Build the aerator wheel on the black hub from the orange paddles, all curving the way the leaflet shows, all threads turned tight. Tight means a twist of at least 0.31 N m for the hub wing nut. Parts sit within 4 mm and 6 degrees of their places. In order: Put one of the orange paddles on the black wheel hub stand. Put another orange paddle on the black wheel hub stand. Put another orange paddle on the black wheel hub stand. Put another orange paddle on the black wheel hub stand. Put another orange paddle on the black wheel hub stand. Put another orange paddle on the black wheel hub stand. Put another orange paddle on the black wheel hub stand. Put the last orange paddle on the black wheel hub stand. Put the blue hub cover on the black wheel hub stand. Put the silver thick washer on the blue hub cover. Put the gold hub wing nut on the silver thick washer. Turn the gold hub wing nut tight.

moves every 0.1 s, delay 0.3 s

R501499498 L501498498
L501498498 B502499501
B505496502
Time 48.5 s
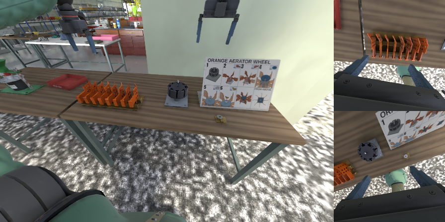C541 R549525390500600500596500471110e640489302 L392540416500600500596500471110e328519312

B511491504
B517486507
B521483509
B526479511
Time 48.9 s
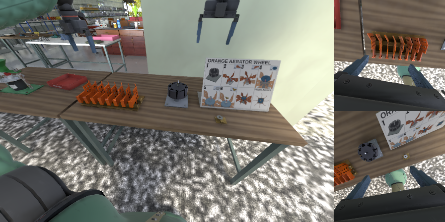C541 R549525390500600500596500471110e640489302 L392540416500600500596500471110e328519312

B530476512
B533474514
B535473515
B537471515
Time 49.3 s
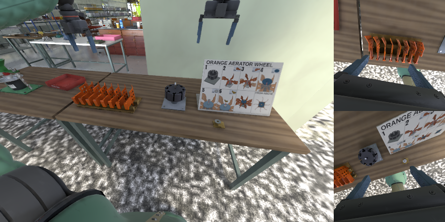C541 R550525390500600500596500471110e639489301 L392540416500600500596500471110e327518312

B537471515
B536471515
R500498498 B534472514
B532475513
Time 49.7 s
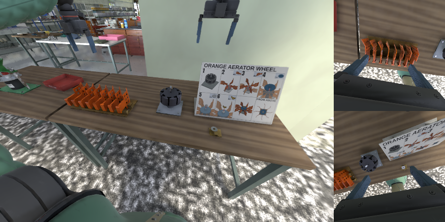C541 R549525390500600500596500471110e640489302 L392540416500600500596500471110e328519312

B528478512
B525480510
B519484508
B515488506
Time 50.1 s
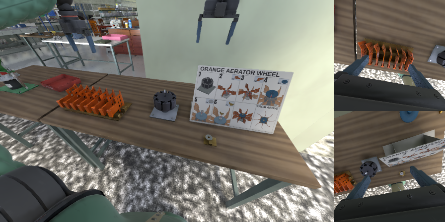C541 R549525389500600500596500471110e639489302 L391540416500600500596500471110e327519312

B509493504
hold
hold
hold
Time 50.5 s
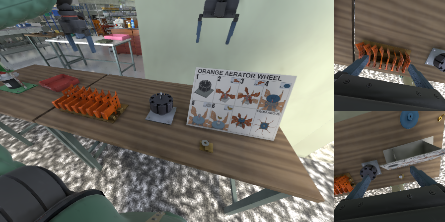C541 R549525389500600500596500471110e639489301 L391540416500600500596500471110e327519311

hold
hold
R506501499500504500460 L505503495500500500460e501505505
R510503498500510500460 L507508489500500500460e498515504
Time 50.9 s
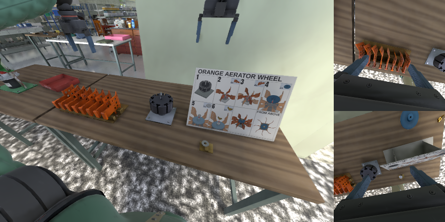C541 R549525389500600500596500471110e640489302 L391540416500600500596500471110e328519312

R518507496500520500460 L511517479500500500460e494525501
R527511496500529500470 L516524471500500500460e492526497
R534513496501535500500 L521529466500500500466
R538515496501538500500 L523531463
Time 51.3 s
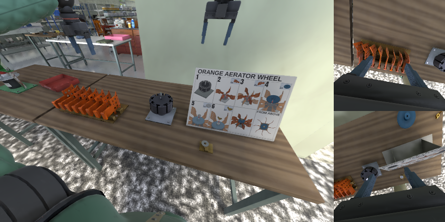C541 R552526389500600500592500461071e641489301 L393543413500600500596500471078e327522312

R540516495500540500500e516503484 L524534462
R538516496500540500500e513501485 L523535462
R535515497500538500500e512501486 L523535463
R533514497500535500500e511503488 L523535463
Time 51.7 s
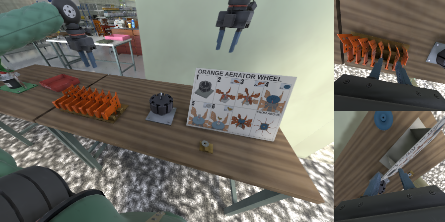C541 R566533388500600500561500420050e649489294 L402556399500600500596500471036e322534308

R528511496500529500500e508503492 L523535463
R523509497501523500500e506503494 L522535463
R516506498501517500500 L520532466500500500500
R513504498500514500500 L518530471
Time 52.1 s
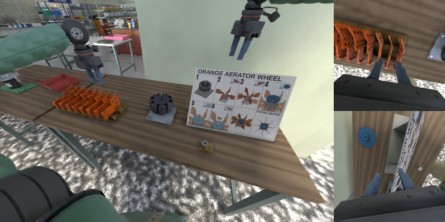C541 R581540387500600500510500401050e655489285 L411572384500600500596500471036e319543303

R510503498500511500500 L512524480
R508503498500508500500 L506518490
R507501498500505500500 L503512495
R506500498500504500500 L501507498
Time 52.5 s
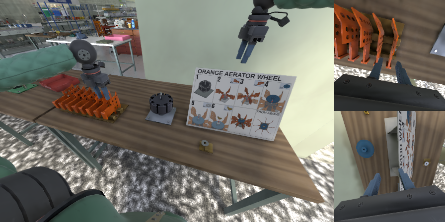C541 R587542387500600500486500401050e658489282 L419586371500600501596501471036e317549300

R504500499500503500500 L501502499
R503500499500503500500
hold
R502499498501501500500 L500498499
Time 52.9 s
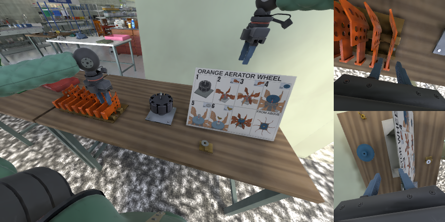C541 R589544386500600500478500402050e659490280 L420591369500600500596500471036e317551299

hold
R501499498500501500500
hold
hold
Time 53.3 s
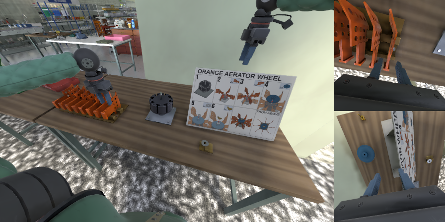C541 R590544387500600500476500403050e659490280 L420591369500600500596500471036e317551299

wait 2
R502497497 L501497498
L501497497
hold
L501498499
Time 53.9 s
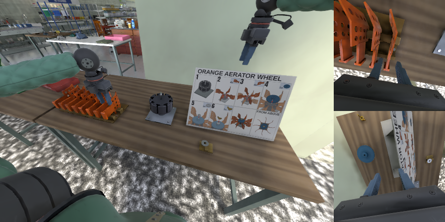C541 R590544386500600500475500403050e659490280 L420591369500600500596500471036e317551299

hold
R501499499500500500496 L501499499
R500500498497500501500 L500502498500499500500
R499501496493500502500 L499506497
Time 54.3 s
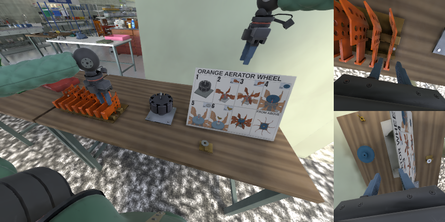C541 R590544386500600500475500403050e660490280 L420591369500600500596500471036e317551299

R498504493486500503500e490504519 L499515498
R497508490480500505500e487508526 L500522499
R495514487476499506500e487513529 L500523499
R496518484476500506500 L500519499
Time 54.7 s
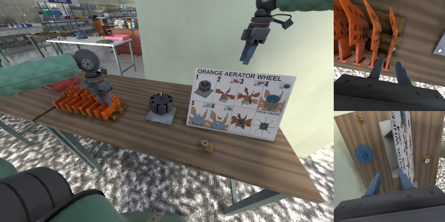C541 R590544386499600495475495403046e659490281 L420592369500600500596500472036e316551299

R495522482481500505500 L501513498
R496522483488500503500 L501508498500500500464
R498518485494500501500 L501503498
R498512489497500501460
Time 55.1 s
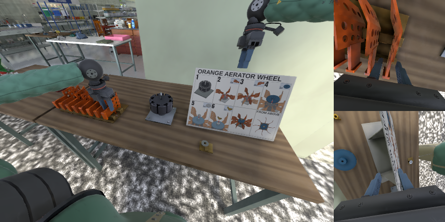C541 R588550381491593464477463410046e655495290 L420602369500600500596500472036e316553298

R499505495499500501460
R500501498500500500460
R501499499500500500467
R501499499e495499505
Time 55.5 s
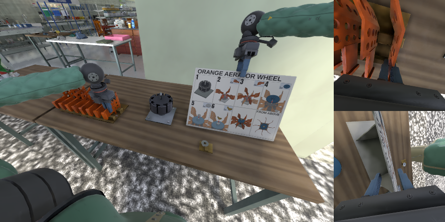C541 R586558375488587453478451415046e657500292 L420605369500600500596500472007e316554298

hold
hold
R499498495502498500500
R497497491502495500500
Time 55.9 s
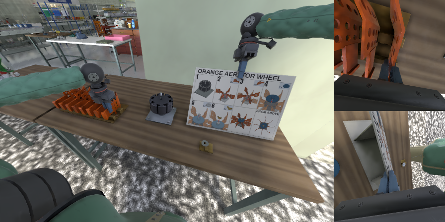C541 R586559375488587452478450416003e657500292 L420605369500600500596500472007e316554298

R496497486501492500500 L500493498
R495497485501491500500 L500486498
R495498484501491500500 L501475499
R494499485500491500500 L502467499
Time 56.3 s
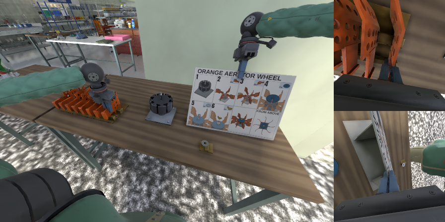C541 R586558374489587452480451415003e657499291 L420605369500600500596500472007e316554298

R495501485500491500500 L505468500
R496501488500493500537 L509477502
R498501492 L520483507
L532487512e519469538
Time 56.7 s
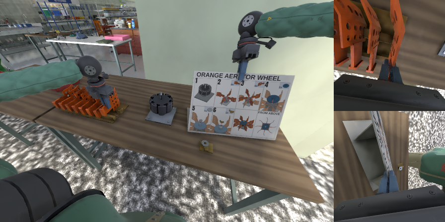C541 R583558368495587452491451413003e658499290 L420596369500600500596500472007e316552298

L543489516
L549491518
R501499499 L550490519
L550490518e538464547
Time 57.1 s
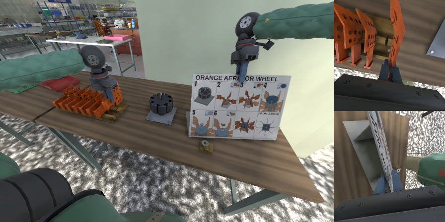C541 R582559365498587451496451413027e658499290 L428588372500600500596500472007e321543308

R500495500502499500500e496498503 L550490518e541465545
R500492503505499500500 L550490518e545468544
R501486508511500500500 L550489519e546473542
R501481513516501500500 L551489519e547476540
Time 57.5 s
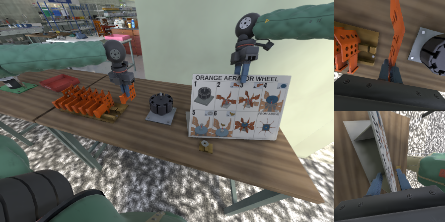C541 R581559365498587451496451413040e658499289 L448585380499600499596500472007e334528327

R502478515518500499500 L550489518e548479537
R501478514518500499500 L550490518e549481535
R500483511514500500500 L546491517e547485531
R501488507509500500500 L541492515e543489527
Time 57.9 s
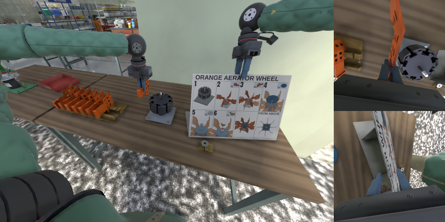C541 R581554368498593464496464407040e658495286 L469582388500600499596500472007e352515343

R501494503505500500500 L534496512e536494522
L526498509e529497517
L519500506e523500514
L513502504e518501511
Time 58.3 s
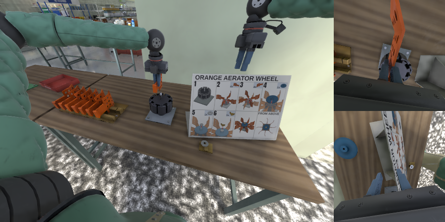C541 R581548374499599483496483401040e658492282 L489579396500600499596500472007e370508355

L507505502
L503507500
L501506499
L500504499
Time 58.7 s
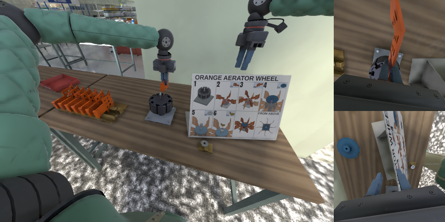C541 R581547374499599485496485401040e659491281 L498579399500600499596500472007e379506360

L499502499
L499501499
L500500499
L500500499
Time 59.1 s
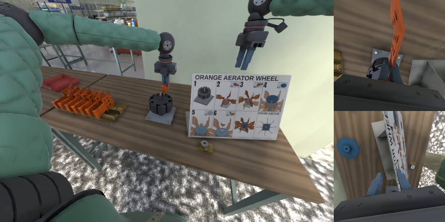C541 R581547374499599485496485401040e659491281 L498582399500600500596500472007e380508361

hold
hold
hold
L500499499
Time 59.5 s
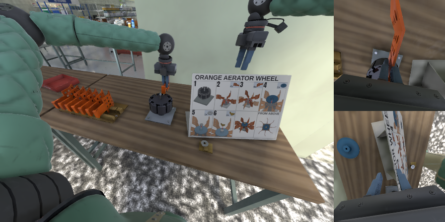C541 R581547374499599485496485401040e659492281 L498583399500600500596500472007e380508361

L499501499
L499503499
L500505499
L500506499
L500506499
